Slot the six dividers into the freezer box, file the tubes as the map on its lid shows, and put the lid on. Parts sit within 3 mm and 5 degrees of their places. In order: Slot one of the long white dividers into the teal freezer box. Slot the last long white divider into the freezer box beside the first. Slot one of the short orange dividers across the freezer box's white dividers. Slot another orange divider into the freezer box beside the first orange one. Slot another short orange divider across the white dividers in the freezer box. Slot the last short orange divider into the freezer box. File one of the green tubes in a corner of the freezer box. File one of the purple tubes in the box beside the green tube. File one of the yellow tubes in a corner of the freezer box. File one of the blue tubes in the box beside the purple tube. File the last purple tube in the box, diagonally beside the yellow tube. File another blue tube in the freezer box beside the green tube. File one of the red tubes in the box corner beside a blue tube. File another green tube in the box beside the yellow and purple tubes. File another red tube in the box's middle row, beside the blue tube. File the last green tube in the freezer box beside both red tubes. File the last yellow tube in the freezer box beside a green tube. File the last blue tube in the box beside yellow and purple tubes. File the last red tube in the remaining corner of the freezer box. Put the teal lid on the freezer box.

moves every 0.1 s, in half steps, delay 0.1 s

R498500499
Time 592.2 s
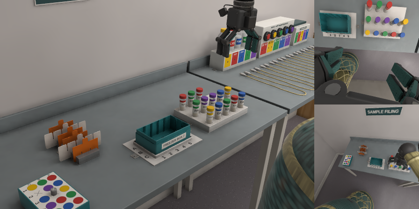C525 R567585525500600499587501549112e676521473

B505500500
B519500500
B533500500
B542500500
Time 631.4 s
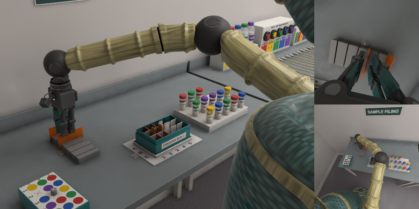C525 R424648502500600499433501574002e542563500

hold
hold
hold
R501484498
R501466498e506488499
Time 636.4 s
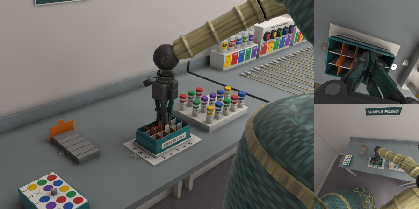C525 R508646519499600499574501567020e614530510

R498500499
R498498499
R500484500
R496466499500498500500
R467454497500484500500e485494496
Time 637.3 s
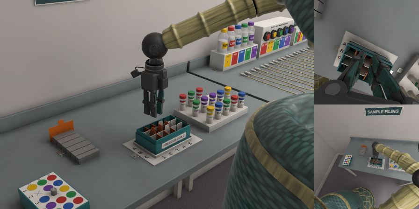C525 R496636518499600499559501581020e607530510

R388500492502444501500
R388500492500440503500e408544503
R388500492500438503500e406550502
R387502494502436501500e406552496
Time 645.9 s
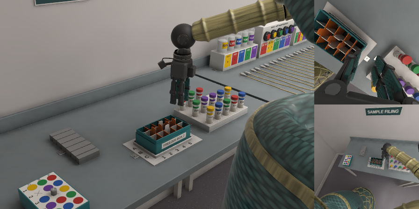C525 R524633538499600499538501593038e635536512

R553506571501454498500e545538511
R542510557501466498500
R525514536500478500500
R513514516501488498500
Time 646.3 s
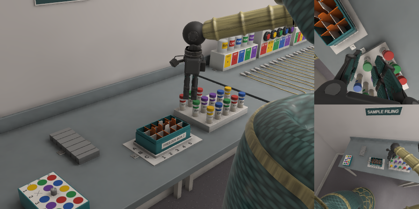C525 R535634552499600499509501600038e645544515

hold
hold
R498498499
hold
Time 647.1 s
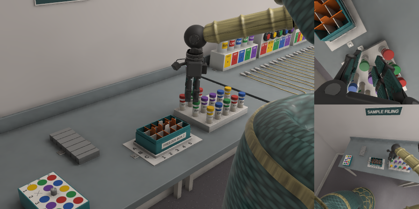C525 R536639553500600499505501600038e645546516

R498522499
hold
hold
R500500500500500500485
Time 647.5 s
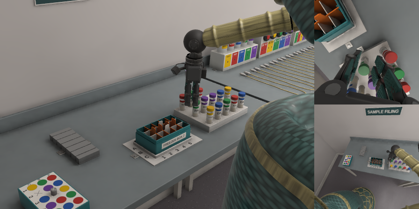C525 R536642553500600499505501600038e645547516

hold
hold
hold
hold
R501498498500500500494
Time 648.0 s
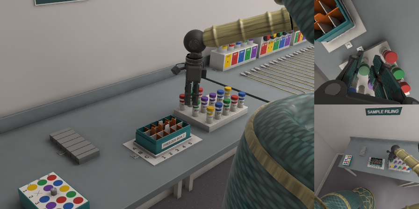C525 R536642553500600499505501600027e645547516

hold
R498500499
R498500499
R498498499
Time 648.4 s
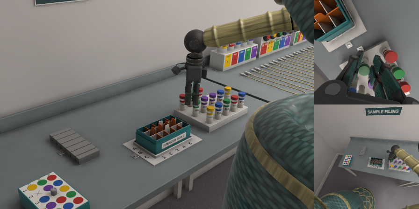C525 R536642553500600499505501600027e645547516

R500488500e507504501
R500476500
R500468500
R498460499
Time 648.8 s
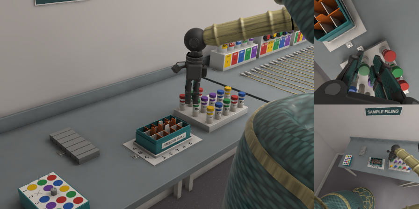C525 R536639554500600499505501600027e646546516

R498444496
R498426496e508476486
R494416485e508472483
R487416469500500500500e502466481
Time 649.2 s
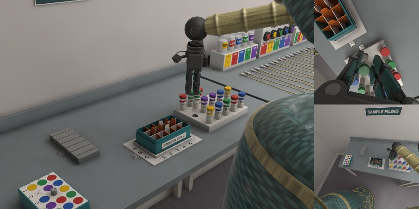C525 R536628553500600499505501600027e647543514

R473436440e492464481
R464462420e485468483
R460486409e479472488
R460494409e476474491
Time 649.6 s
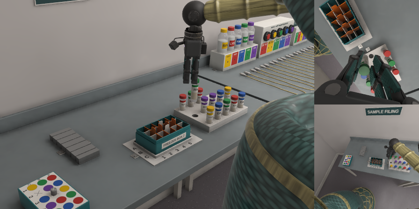C525 R531615542500600500505500600027e646535510

R460502412e473476492
R465506418e472482493
R473508440
R485510465
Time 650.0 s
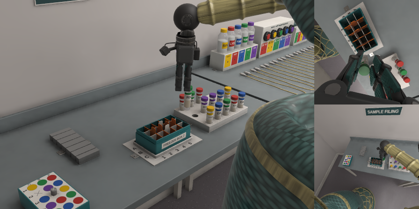C525 R522615521500600500505500600027e639529507

R494508485
hold
R498498499
hold
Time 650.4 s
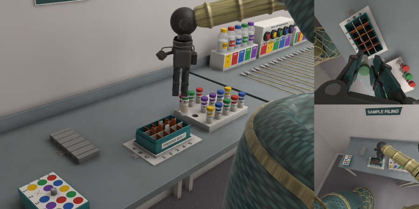C525 R521616518500600499505501600027e638529507

hold
hold
R500518500
R499534502
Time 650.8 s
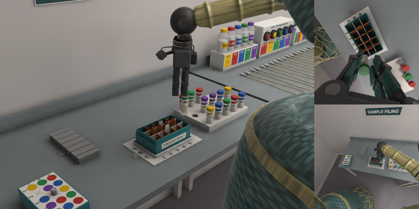C525 R521617518500600499505501600027e638529508

R499546502
R500550500e494520513
R500554500e493524518
R502556501e492522517
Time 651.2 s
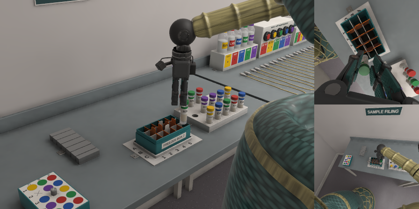C525 R521628519500600499505501600027e636533511

R500556500e489520514
R498552499
R498540499
R500528500
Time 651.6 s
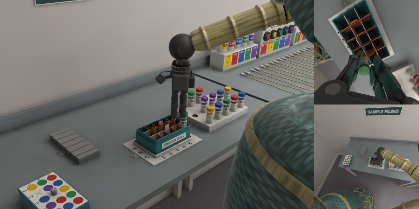C525 R521638519500600499505501600027e634536513

R500514500
hold
hold
R498500499500500500510
R500500500500500500507
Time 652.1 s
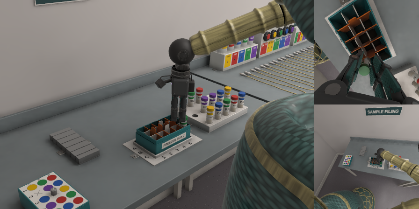C525 R521641519500600499505501600027e633537513

hold
hold
R500496497500500500504
R498480499
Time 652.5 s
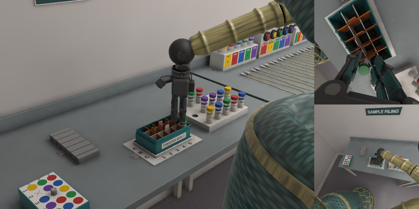C525 R521641519500600499505501600035e633537513

R503464505e515494494
R519458533e534502496
R537462566e548510498
R550478588e551516500
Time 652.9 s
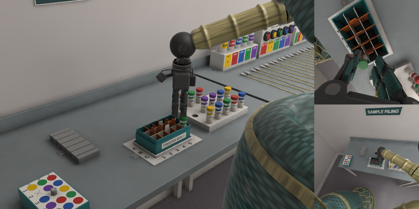C525 R524633523500600499505501600038e639537512

R555492598e549524503
R556498599e543526504
R555500598e537526504
R553506597e532526505
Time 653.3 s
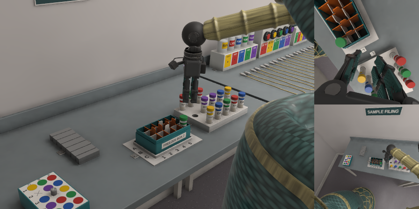C525 R536632544499600499505501600038e649543513

R550512591e523526506
R536518564
R520520536
R507514513
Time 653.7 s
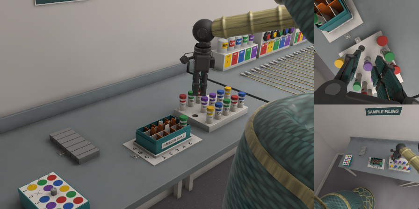C525 R545635561499600499505501600038e652548514

hold
hold
hold
R500512500
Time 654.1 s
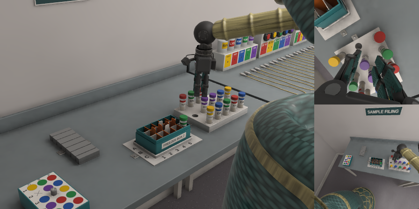C525 R546636562500600499505501600038e652548514

R500524500
R500528500
R500524500
R501514498
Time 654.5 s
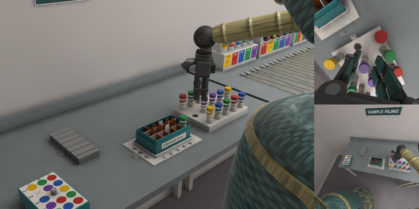C525 R546641562500600499505501600038e652549515

hold
R498500499
R498500499500500500484
hold
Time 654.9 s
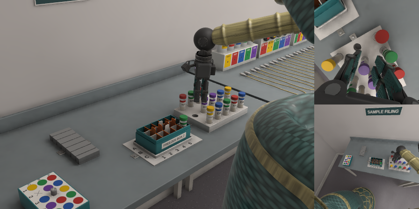C525 R546642562500600499505501600038e652549515

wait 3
R498498499500500500494
hold
hold
R500500500
R500498500
R500486500e506502499
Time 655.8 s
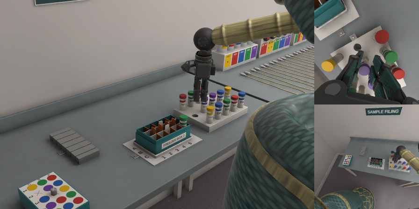C525 R546642562500600499505501600027e652549515

R498472499
R498462499
R500452497
R500430497e506476487
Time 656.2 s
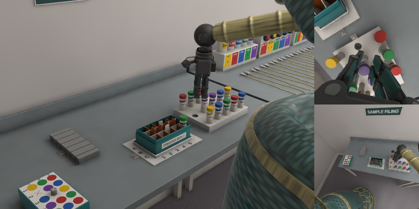C525 R546636562500600499505501600027e653547514

R497410495e505472484
R484406475e497464482
R469418449e488460483
R452448426e478462485
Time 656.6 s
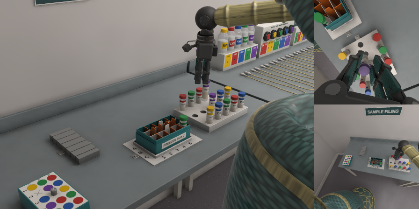C525 R545620560499600499505501600027e654542511

R445476412e472470490
R440494406e465472492
R440500406e461474494
R441500404e458474495
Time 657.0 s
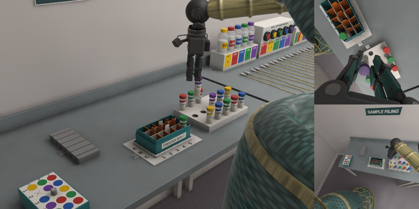C525 R534613543500600500505500600027e648535509

R440500406e457474493
R441502407e451474491
R445508412e449476493
R459512436e461486497
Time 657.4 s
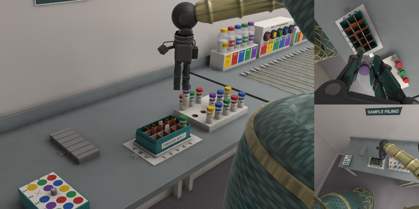C525 R521613522500600500505500600027e638529507

R476516463
R491512485
hold
hold
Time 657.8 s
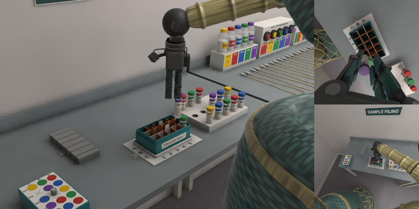C525 R515616513500600499505501600027e631526506

hold
R500518500
R500536500
R500546500
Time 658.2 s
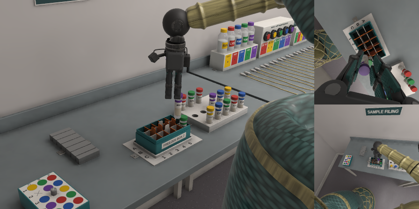C525 R515618513500600499505501600027e631527507

R500548500e493520515
R500554500e491524518
R500558500e487522516
R498556499e487518513
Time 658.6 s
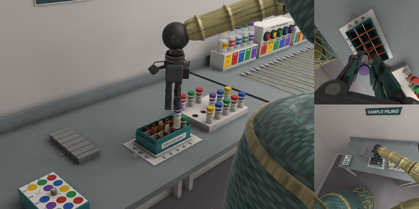C525 R515629513500600499505501600027e628532511

R498550499e488518511
R500538500
R500528500
R500514500
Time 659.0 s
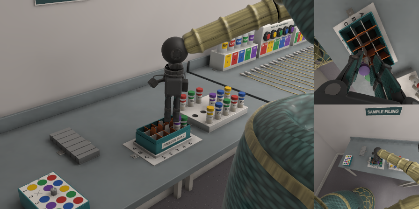C525 R515640513500600499505501600027e626535512

hold
hold
R500498497500500500510
R498500499500500500507
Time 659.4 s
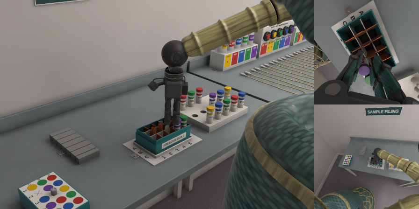C525 R515641513500600499505501600028e626535513

hold
R500500500
R500496500
R501484498
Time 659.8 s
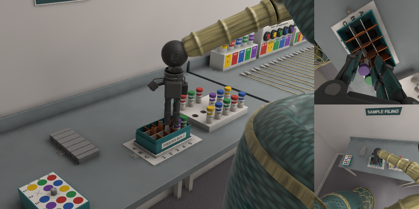C525 R515641513500600499505501600034e626535513

R504470501500500500504
R523460519e538496494
R547458538e561502495
R567472554e575510496
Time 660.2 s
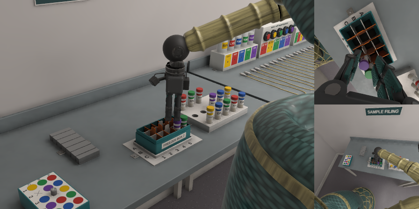C525 R517635514500600499505501600038e630533511

R576488561e579518497
R578500565e579526497
R578502565e576526494
R578506563e569526494
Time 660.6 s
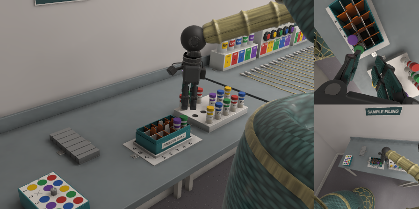C525 R535632529499600499505501600038e651539510

R572510558e561526495
R548518539
R524520522
R508512509
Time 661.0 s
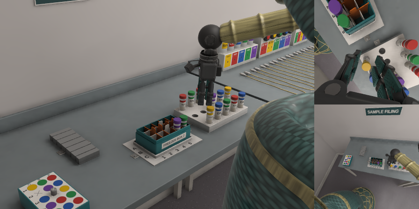C525 R547634539499600499505501600038e660543510

R502504501
hold
hold
R498510499
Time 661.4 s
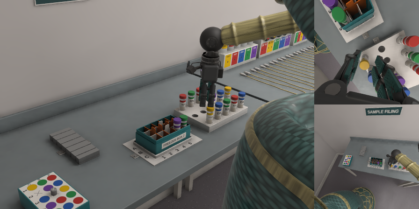C525 R549636540500600499505501600038e660544510

R500522497
R500528497
R498526499
R498516499
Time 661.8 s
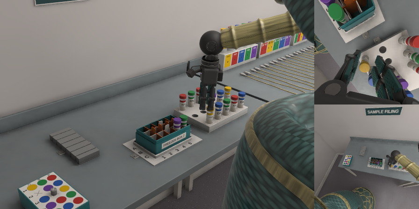C525 R549641540500600499505501600038e659545511

hold
hold
R500500500500500500484
hold
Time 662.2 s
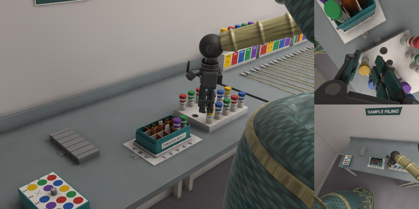C525 R548642540500600499505501600038e659545511

hold
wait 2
R500500497500500500494
hold
hold
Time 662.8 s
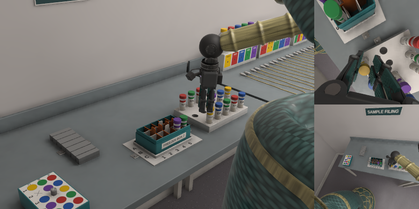C525 R549642540500600499505501600027e659545511

hold
R500488500e506504499
R500474500
R498462499
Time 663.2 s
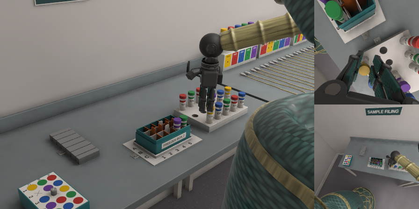C525 R549640540500600499505501600027e660545511

R498452499
R498432499e508480486
R495414496e507474482
R481408482e494466482
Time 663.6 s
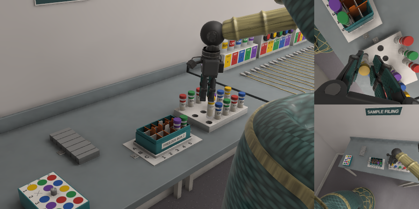C525 R548628540499600499505501600027e661542508

R461416466
R437444447
R423472436e434462499
R417492431e428470504
